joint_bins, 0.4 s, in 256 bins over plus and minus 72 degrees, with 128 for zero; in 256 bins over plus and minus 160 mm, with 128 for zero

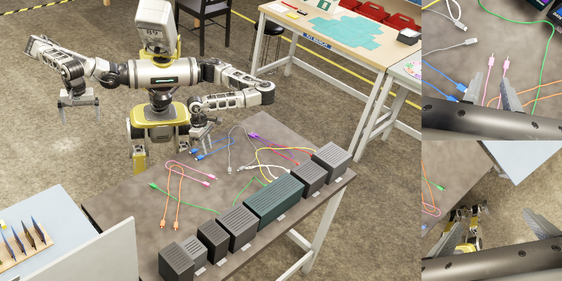R joints -2 119 25 114 126 -97 33, 320 -339 337, 0 0 -100, 0 -100 0, 110. L joints 98 36 -98 130 81 -98 142, 348 146 152, 22 24 -95, 75 -66 0, 33. Torso joints 446. Base. Camera 1575 -195 1289, -73 21 -65, 22 97 8

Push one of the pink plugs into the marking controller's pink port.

128 128 128 128 128 128 128 255 126 125 127 128 127 128 131 76 128 128 128 128
